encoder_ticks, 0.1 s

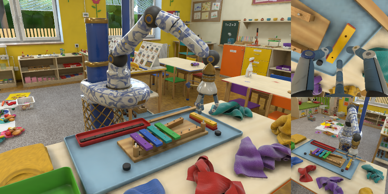R joints -4 44 19 87 -17 52 -53, 564 149 74, 0 -1 -100, 14 99 -1, 42, tips 0 -29 146, 25 15 146, -25 15 147. Torso joints 464. Base. Camera 1041 -669 466, -70 63 -34, 67 74 1
2000,2547,2260,3037,1855,2645,1442,42,0,-29,146,25,15,146,-25,15,147,464,0,0,2048

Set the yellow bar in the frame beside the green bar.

1993,2565,2256,3038,1850,2623,1448,42,0,-30,146,24,15,146,-25,14,147,464,0,0,2048
